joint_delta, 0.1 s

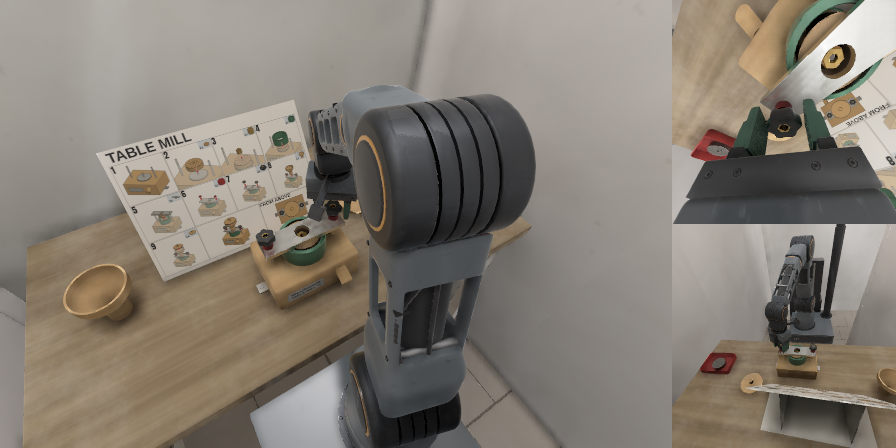R joints 16 6 118 0 56 -162, 413 -103 163, 1 0 -100, 57 82 0, 45. Torso joints 488. Base. Camera 7 127 662, 56 -33 -76, -51 -86 0

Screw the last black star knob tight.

R500500500500500500460 B500500500
